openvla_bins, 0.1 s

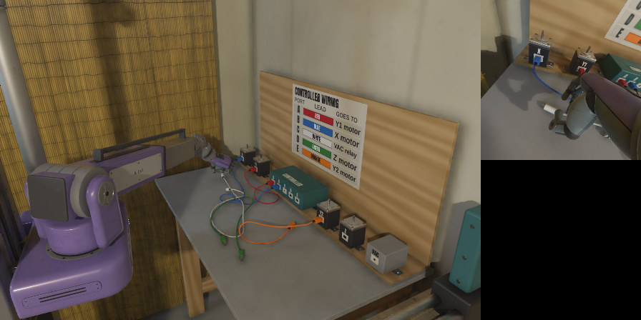R -79 58 1629, -2 73 68, 99 -10 13, 8, tips 17 29 104, 18 67 105, 7 37 87, -9 31 79, -18 32 70. Base. Camera 716, -4 -92 -39

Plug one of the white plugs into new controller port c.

127 132 134 128 128 128 23 128 128 128 128 128 128 128 128 128 128 128 128 128 128 128 128 128 128
